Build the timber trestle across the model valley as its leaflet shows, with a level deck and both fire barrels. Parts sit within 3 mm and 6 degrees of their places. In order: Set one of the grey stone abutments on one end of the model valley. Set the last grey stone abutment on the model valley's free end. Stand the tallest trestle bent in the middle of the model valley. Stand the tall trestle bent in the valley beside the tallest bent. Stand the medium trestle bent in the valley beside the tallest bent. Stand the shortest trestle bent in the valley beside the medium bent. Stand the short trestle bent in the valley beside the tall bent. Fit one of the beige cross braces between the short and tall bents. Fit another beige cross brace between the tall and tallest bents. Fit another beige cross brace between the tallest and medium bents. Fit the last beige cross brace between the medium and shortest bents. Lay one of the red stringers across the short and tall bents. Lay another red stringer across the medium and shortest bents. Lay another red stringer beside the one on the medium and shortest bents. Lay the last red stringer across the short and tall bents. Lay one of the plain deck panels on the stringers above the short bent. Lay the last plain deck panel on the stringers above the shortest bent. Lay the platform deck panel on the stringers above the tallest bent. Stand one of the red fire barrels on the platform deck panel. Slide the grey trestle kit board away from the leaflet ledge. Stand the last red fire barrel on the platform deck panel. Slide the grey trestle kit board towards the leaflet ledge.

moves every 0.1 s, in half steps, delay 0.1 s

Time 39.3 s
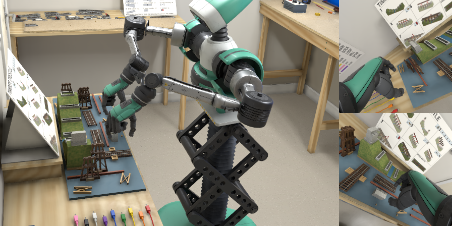C527 R455717662501600501404501472022t515521624i515573625m506543575r490540566l478539560e467658752 L468695587499600501596500530037t515489624i515418625m506456574r490459565l479461560e574659575

R502542494
R500526500
R499514502 L500500500
R500504500
hold
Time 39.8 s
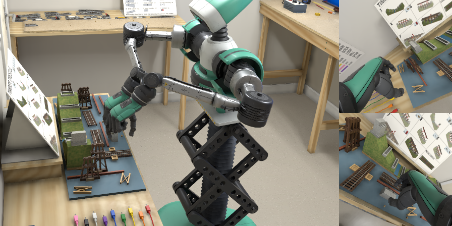C527 R455725660500600500404500472023t515521624i515573625m506543575r490540566l478539560e467661751 L468694587499600501595500530037t515489624i515418625m506456574r490459565l479461560e574659575

hold
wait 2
R500508500
R499518502
R499530502e500508494
R500534500
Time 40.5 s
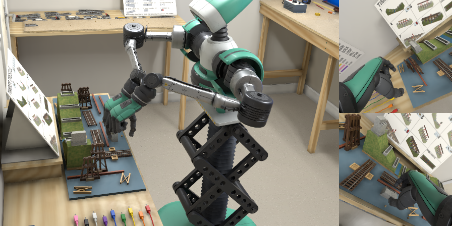C527 R455729660500600500404500472023t515521624i515573625m506543575r490540566l478539560e467663751 L468695587499600501596500530037t515489624i515418625m506456574r490459565l479461560e574659575

R500530500
R502522501
R502514501
R502508501
R500504500
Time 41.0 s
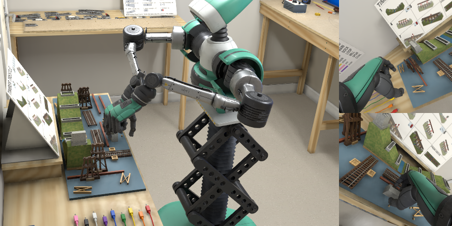C527 R455734660500600500404500472023t515521624i515573625m506543575r490540566l478539560e467665750 L468695587499600501596500530037t515489624i515418625m506456574r490459565l479461560e574659575

hold
hold
Rt500503500i500498500
Rt500509500i500492500
Rt500503500i500496500
Rt501508499i501493499m500500499r500500499l501500499
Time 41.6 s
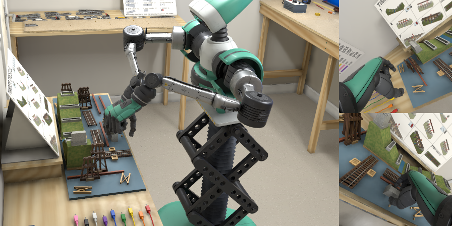C527 R455734660500600500404500472014t515526624i515568625m506543574r490540566l478539560e467665750 L468695587499600501595500530037t515489624i515418625m506456574r490459565l479461560e574659575

Rt500501500i500499500m500501500r499500500l501500500
Rt500504500i500496500m500501500r500500501
Rt500502499r500500501
Rt501513496i502488496m500500498r500500498l500500498
Rt502521493i503479493m500500497r500500497
Rt502523492i503478491m500500497r500500497l501500497
Rt502524492i503478492m500500497r500500497l501500497
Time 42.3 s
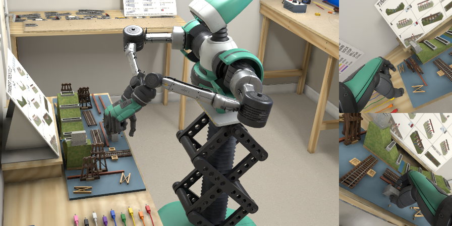C527 R455734660500600500404500472010t515529624i515565625m506544572r490540564l479539558e467665750 L468695587499600501596500530037t515489624i515418625m506456574r490459565l479461560e574659575

Ri504478492m500500497r500500497
Rm500500497r500500497l500500498
Rm500500497r500500497l500500498
hold
Rm500500497r500501497l500501498
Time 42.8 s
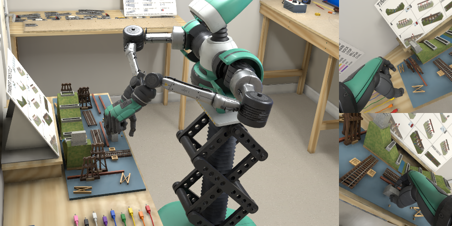C527 R455734660500600500404500472010t515530624i516565625m507544567r490540560l479540554e467665750 L468695587499600501596500530037t515489624i515418625m506456574r490459565l479461560e574659575

R500494500
R500488500
R499478502500498500500m500500497r500501498l500501498
R499468502500490500500
R492454506502478501500
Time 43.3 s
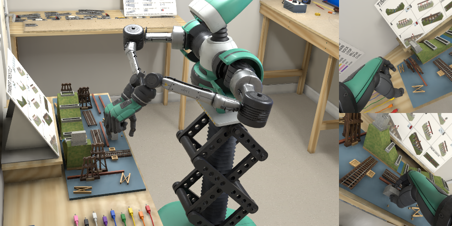C527 R455731660500600500405500470010t515530624i516565625m507544563r490541557l478541551e467663751 L468695587499600501596500530037t515489624i515418625m506456574r490459565l479461560e574659575

R483440516502468501500t503523492m500501499r499502499e502462542
R468434530504458501500
R452434542504450501500
R438442553502446501500
R432448559501444502500
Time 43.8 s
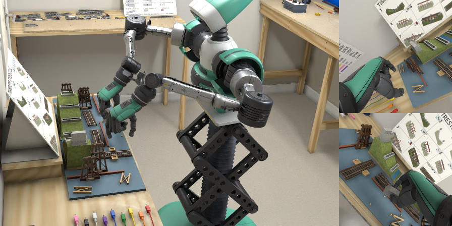C527 R446716668499600502422500437010t515530624i516565625m507545562r490543556l478541551e469656768 L468695587499600501596500530037t515489624i515418625m506456574r490459565l479461560e574659575

R429458562501444502500
R427464564501444502500
R424470565501444502500
R424474567503444505500
R424478567503444505500
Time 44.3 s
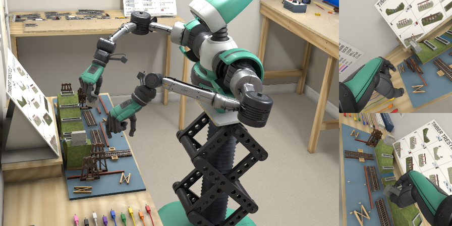C527 R427707684495600502461500408010t515530624i516565625m507545562r490543556l478541551e473657783 L468695587499600501595500530037t515489624i515418625m506456574r490459565l479461560e574659575

R424480567501444502500
R424482567501444502500e494514486
R424482567501442504500e487510467
R429484562501446504500e483506453
R438490555501452504500
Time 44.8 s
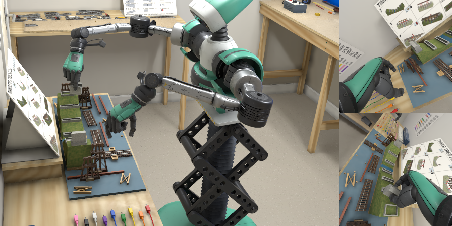C527 R408702701492600499508499400010t515530624i516565625m507545562r490543556l478541551e471661778 L468694587499600501595501530037t515489624i515418625m506456574r490459565l479461560e574659575

R452500542501464504500
R466510530501474502500
R482516518502484501500
R494514507
R499508502
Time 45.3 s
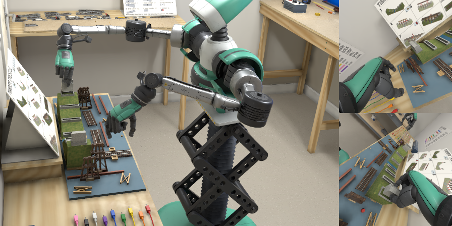C527 R400704707491600497529499404010t515530624i516565625m507545562r490543556l478541551e468662768 L468695587499600501595500530037t515489624i515418625m506456574r490459565l479461560e574659575

hold
hold
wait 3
R500504500499500502500
R500508500
R499510502499500502500
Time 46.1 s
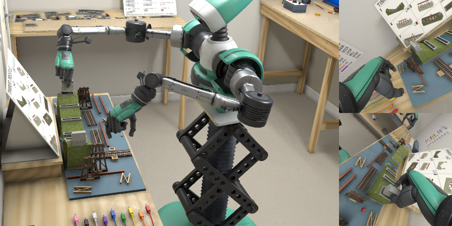C527 R400705707490599497528500404010t515530624i516565625m507545562r490543556l478541551e468663768 L468695587499600501596500530037t515489624i515418625m506456574r490459565l479461560e574659575

R499506502
R502504501
R502504499
R504504501
R506502502
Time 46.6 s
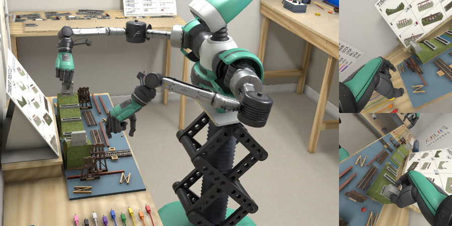C527 R400707707489599497528500404010t515530624i516565625m507545562r490543556l478541551e468663769 L468695587499600501596500530037t515489624i515418625m506456574r490459565l479461560e574659575

R502502501502500494500
R496504499503500488500
R492504498504500487500
R493504496503500488500
R497500497502500492500
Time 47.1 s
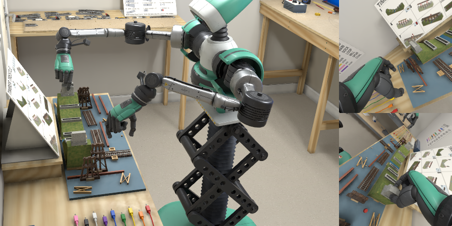C527 R400708707497600499528500404010t515530624i516565625m507545562r490543556l478541551e467663761 L468695587499600501595500530037t515489624i515418625m506456574r490459565l479461560e574659575

hold
Rt503524491
hold
hold
R500502500
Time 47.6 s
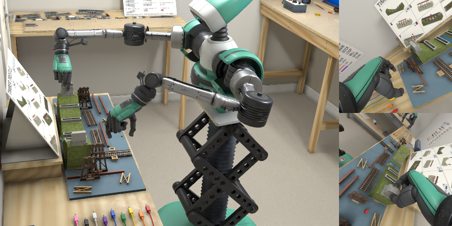C527 R400708707499600499528500404010t515530624i516565625m507545562r490543556l478541551e467663759 L468695587499600501596500530037t515489624i515418625m506456574r490459565l479461560e574659575

R500506500t502518494i502483494
R500506500501500498500t501506499i501494499
Rt500499500i500501500
Rt500499500
Rt500499500i500502500
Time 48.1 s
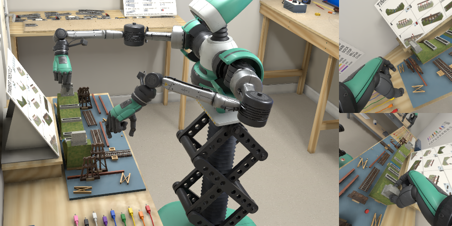C527 R400709707500600500528500404013t515528624i515566625m507545562r490543556l478541551e467663758 L468695587499600501595500530037t515489624i515418625m506456574r490459565l479461560e574659575

Rt500498500i500502500
Rt500496500i500504500
Ri500503500
Rt500496500i500501500m500499503r500499502l500499501
Ri500501500m500498507r500499504l500499503
Rm500498508r501497505l501497504 L499498502t500502500i500498500
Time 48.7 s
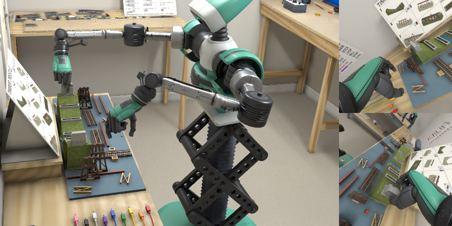C527 R400709707500600500528500404019t515523624i515570625m507545564r490542557l478541551e467663758 L468695587499600501595500530037t515489624i515418625m506456574r490459565l479461560e574659575

R500492500m500499507r500499506l501499505 L496492507
R500482500m500500505 L487486515i500498500
R500468500i500501500r500500504l500500503 L474492532
R501458502500504500500m500500502 L459504546
R509456505500518500500r500500502l500500502 L442522554e434488505
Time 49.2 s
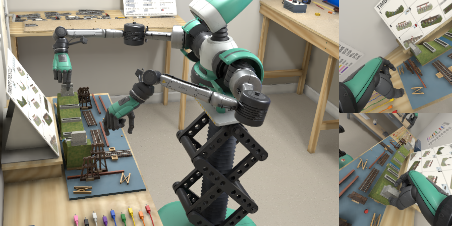C527 R400705707500600500528500404020t515522624i515572625m507543573r490540564l478539558e467661758 L464693591499600501596500530040t515491625i515416626m506456574r490459565l479461560e567658575

R519462508500536500500e515484598 L433536551e426488511
R530466513500552500500r500500501 L435544535
R537468515498560499500l501500501 L445546515
R543468517498564499500 L462540501
R545470518498566499500 L476532495
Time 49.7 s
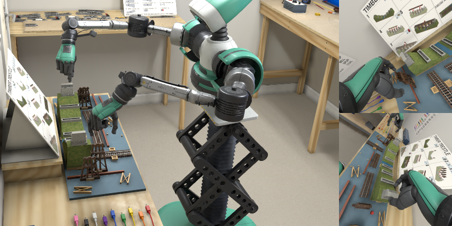C527 R406696710500600500491500400020t515522624i515572625m507543574r490540566l479539559e474658784 L449703600500600501596500530040t515491624i515415625m506456574r490459565l479461560e552657577

R544478519498566499500e547478581 L491524495
R546484522498566499500 L496514499
R547488524498566499500
R547492524498564499500
R547498524499564498500
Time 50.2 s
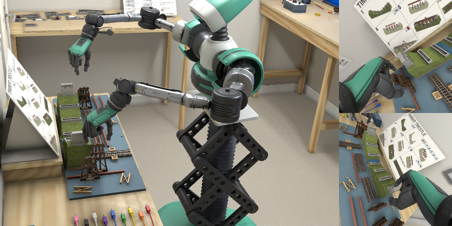C527 R417692715499600500438500422020t515522624i515572625m507543574r490540566l479539560e485654801 L447707599499600501595500530040t515491624i515415625m506456574r490459565l479461560e551658578

R545502524501564498500
R539506522501558498500
R532510518500550500500
R521512513500538500500
R512512508500528500500e502494501
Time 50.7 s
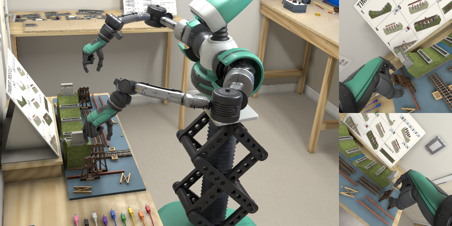C527 R427693721499600499408499461020t515522624i515572625m507543574r490540566l479539560e490654807 L447707599499600501595500530040t515491624i515415625m506456574r490459565l479461560e551658578

R507510504501518498500
R504506501501510498500
R502506501
hold
hold
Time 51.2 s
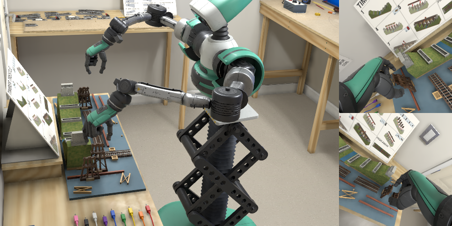C527 R428695722500600499404500472020t515522624i515572625m507543574r490540566l479539560e490653806 L447707599499600501595500530040t515491624i515415625m506456574r490459565l479461560e551658578

hold
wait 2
L500508500
L500518500
L502528501
L502534501
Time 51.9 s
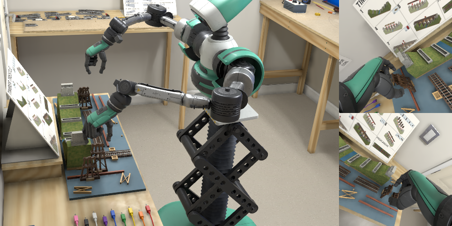C527 R428695722500600499404500471020t515522624i515572625m507543574r490540566l479539560e490653806 L447709599499600501595500530040t515491624i515415625m506456574r490459565l479461560e551659578

L502538501
L500536500
L500530500498500499500
L500522500
L500514500
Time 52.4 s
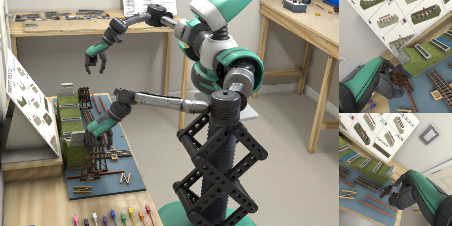C527 R428695722500600499404500471020t515522624i515572625m507543574r490540566l479539560e490653806 L447718599500600500595500530040t515491624i515415625m506456574r490459565l479461560e550661578

L500508500
hold
hold
Lt500498500i500502500
Lt500492500i500508500
Lt500499500i500501500
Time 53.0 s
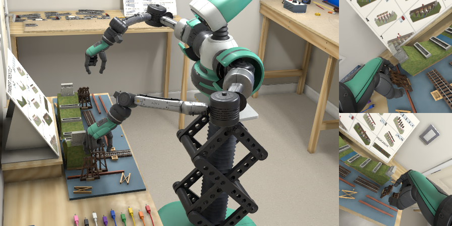C527 R428695722500600499404500471020t515522624i515572625m507543574r490540566l479539560e490653806 L447719599500600500595500530039t515490625i515416626m506456574r490459565l479461560e550662578

Lt501493500i501506500m500500499l500500499
Lt501500500i500502500m500500501l501500500
Lt500497500i500505500m500500501
Lt500501500i499500500
Lt500492499i501508499m500500498l500500499
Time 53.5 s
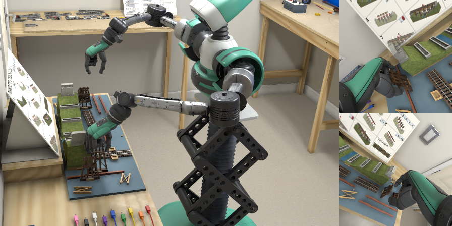C527 R428695722500600499404500471020t515522624i515572625m507543574r490540566l479539560e490653806 L447719599500600500595500530031t515486625i515422626m506457575r490459565l479461559e550662578

Lt501483497i502517497m500500497r500500497l500500498
Lt501477496i502523495m500500497l500500497
Lt501478496i502522495m500500497
Lt501476495i502524494m500500497r500500497l501499497
Lm500500497
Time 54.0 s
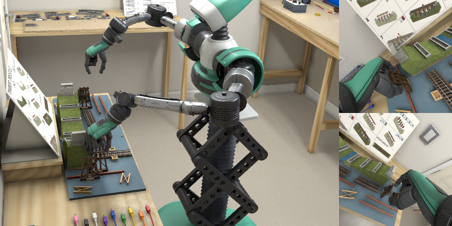C527 R428695722500600499404500471020t515522624i515572625m507543574r490540566l479539560e490653806 L447719599500600500595500530028t515484624i515424625m506456571r490459563l479461557e550662578

Lm500500497r500500497l501499498
Lm500500497r500500497l500500498
hold
L500496500m500500497r499499497l500500498
L500488500
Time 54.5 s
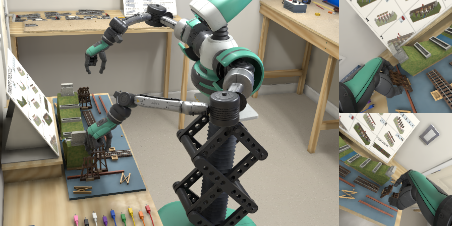C527 R428695722500600499404500471020t515522624i515572625m507543574r490540566l479539560e490653806 L447719599500600500595500530028t515484624i514425625m506456567r491459559l479460553e550661578

L502476501m500500497l500499499
L506464502
L509448505m500499498r500499499l500499499
L510428507
L511408514499500502500
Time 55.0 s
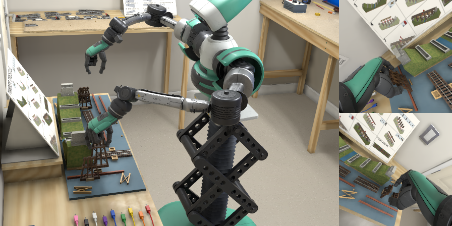C527 R428695722500600499404500471020t515522624i515572625m507543574r490540566l479539560e490653806 L448711600499600500595501530028t515484624i514425625m506456563r490458557l478459552e552659577

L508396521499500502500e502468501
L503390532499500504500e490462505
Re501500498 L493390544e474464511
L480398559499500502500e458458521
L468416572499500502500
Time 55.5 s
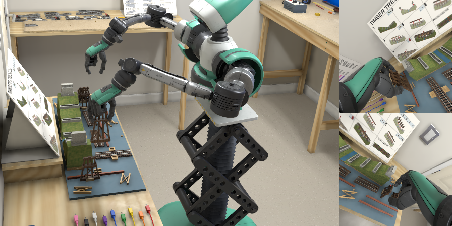C527 R428695722500600500404500471020t515522624i515572625m507543574r490540566l479539560e490653806 L448684607497600500595503530029t515484624i514425625m506455563r490458556l478459551e548650580

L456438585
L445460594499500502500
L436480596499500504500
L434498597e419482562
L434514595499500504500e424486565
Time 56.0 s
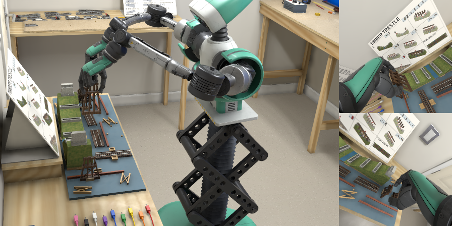C527 R428695722500600500404500471020t515522624i515572625m507543574r490540566l479539560e490653806 L435673629495600499595505530029t515483624i514425625m506455563r490458556l478459551e528643592

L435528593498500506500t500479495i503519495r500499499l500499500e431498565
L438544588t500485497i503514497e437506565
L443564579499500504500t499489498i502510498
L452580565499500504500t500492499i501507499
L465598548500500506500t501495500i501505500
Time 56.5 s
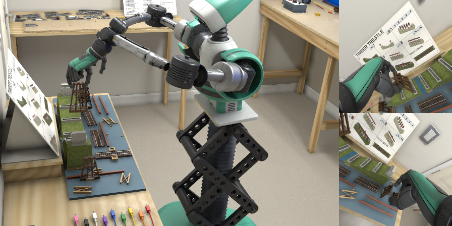C527 R428695722500600500404500471020t515522624i515572625m507543574r490540566l479539560e490653806 L419683652493600498595508530022t514479624i516429625m506455563r490457556l478458551e512646608

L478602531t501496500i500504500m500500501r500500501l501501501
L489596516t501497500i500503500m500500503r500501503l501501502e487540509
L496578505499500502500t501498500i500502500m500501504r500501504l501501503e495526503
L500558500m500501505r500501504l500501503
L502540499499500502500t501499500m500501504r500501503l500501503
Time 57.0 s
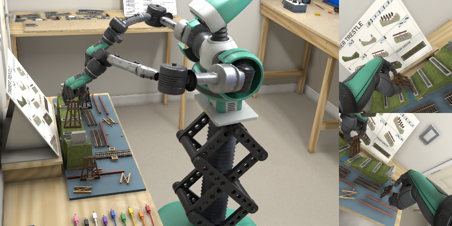C527 R428695722500600500404500471020t515522624i515572625m507543574r490540566l479539560e490653806 L415705657490600497595510530023t514480624i515428626m506456566r490458559l479459553e509654611

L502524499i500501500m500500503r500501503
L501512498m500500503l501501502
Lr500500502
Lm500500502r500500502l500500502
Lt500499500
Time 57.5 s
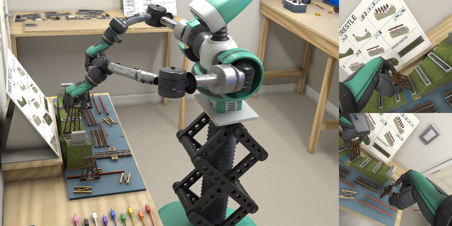C527 R428695722500600499404500471020t515522624i515572625m507543574r490540566l479539560e490653806 L415710657490599497595511530024t515481625i515427626m506457571r490459563l479461557e509656611

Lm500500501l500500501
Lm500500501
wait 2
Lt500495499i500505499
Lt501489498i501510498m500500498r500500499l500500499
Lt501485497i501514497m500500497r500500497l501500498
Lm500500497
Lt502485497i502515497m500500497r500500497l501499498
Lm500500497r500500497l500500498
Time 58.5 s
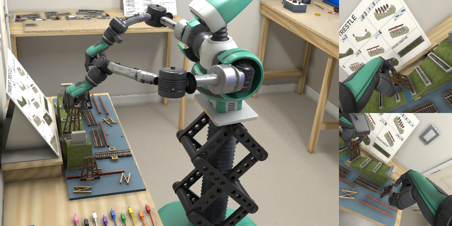C527 R428695722500600499404500471020t515522624i515572625m507543574r490540566l479539560e490653806 L415710657490599497595511530021t515479624i515429625m506457569r490459561l479460556e509656611

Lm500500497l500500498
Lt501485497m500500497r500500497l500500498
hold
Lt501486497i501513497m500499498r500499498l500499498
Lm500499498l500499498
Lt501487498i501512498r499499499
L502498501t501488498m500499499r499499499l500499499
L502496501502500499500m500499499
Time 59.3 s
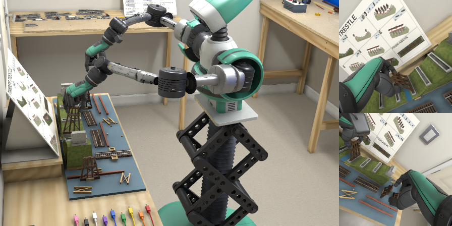C527 R428695722500600499404500471020t515522624i515572625m507543574r490540566l479539560e490653806 L415710657490599497595511530022t515479624i515429626m506455563r490458557l478459551e509656611

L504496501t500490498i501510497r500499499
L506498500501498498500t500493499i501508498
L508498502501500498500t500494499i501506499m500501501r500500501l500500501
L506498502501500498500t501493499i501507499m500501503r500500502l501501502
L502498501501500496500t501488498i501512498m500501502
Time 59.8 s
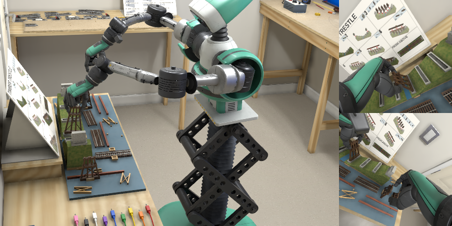C527 R428695722500600499404500471020t515522624i515572625m507543574r490540566l479539560e490653806 L416710657491600498595509530023t515480624i515428626m506456564r490458557l478459552e509656610

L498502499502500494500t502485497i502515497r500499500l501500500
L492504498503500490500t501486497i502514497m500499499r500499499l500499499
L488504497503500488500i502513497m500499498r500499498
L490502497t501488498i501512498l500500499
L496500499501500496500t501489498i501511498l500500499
